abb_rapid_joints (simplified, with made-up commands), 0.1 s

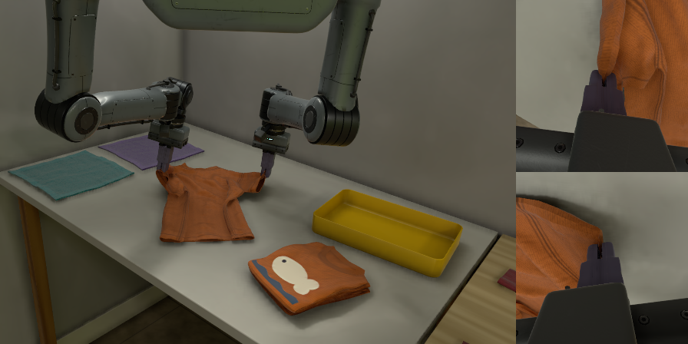R joints -13 -6 -8 98 28 -85 6, 346 -176 58, 1 9 -100, -47 -88 -8, 3. L joints 1 12 -42 96 15 -95 2, 353 114 82, 2 18 -98, -43 -89 -17, 2. Torso joints 617. Base. Camera -877 160 612, 89 -23 -40, -22 -97 6
T_ROB_R: MoveAbsJ [-13.1,-6.1,-8.1,98.4,28.2,-84.5,6.4], v10, fine, tool0;
T_ROB_R: g_MoveTo 2.8;
T_ROB_L: MoveAbsJ [0.8,12.5,-42.1,96.3,14.8,-94.8,2.0], v10, fine, tool0;
T_ROB_L: g_MoveTo 2.4;
Set_torso [616.6];
Set_base [0.0,0.0,0.0];

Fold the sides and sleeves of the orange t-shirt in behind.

T_ROB_R: MoveAbsJ [-12.4,-6.3,-6.4,98.2,26.0,-84.9,3.9], v80, fine, tool0;
T_ROB_R: g_MoveTo 0.4;
T_ROB_L: MoveAbsJ [-1.5,10.8,-35.6,97.6,11.3,-94.0,-5.6], v300, fine, tool0;
T_ROB_L: g_MoveTo 5.1;
